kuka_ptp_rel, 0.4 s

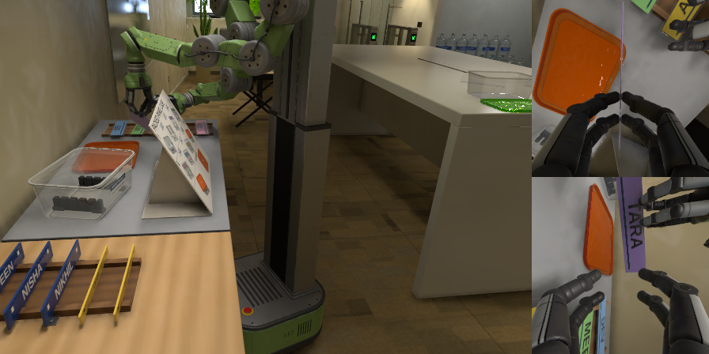R joints 84 -46 58 64 115 -116 -61, 345 -372 965, 95 24 -21, 23 -4 97, 51, tips 18 -34 146, 18 33 146, -18 33 146, -18 -32 146. L joints -52 25 54 19 42 -121 103, 420 -241 1010, 0 -1 -100, -99 -16 0, 0, tips 19 8 147, 18 -8 147, -18 -8 146, -18 8 146. Torso joints 816. Base. Camera 694 1243 1410, -44 -80 -41, -88 47 3

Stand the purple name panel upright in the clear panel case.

R: PTP_REL {A1 -6.89, A2 7.72, A3 6.94, A4 -1.06, A5 -24.32, A6 4.21, A7 21.22}
R: GRIP(50.6)
R: SET_thumb({thumb_x 0.0, thumb_y -4.8, thumb_z 1.5})
R: SET_index({index_x 0.0, index_y 7.5, index_z 1.6})
R: SET_middle({middle_x 0.0, middle_y 8.2, middle_z 2.1})
R: SET_ring({ring_x 0.0, ring_y -7.9, ring_z 2.1})
L: PTP_REL {A1 9.31, A2 5.60, A3 -5.18, A4 0.85, A5 -0.46, A6 0.28, A7 -19.47}
L: GRIP(0.1)
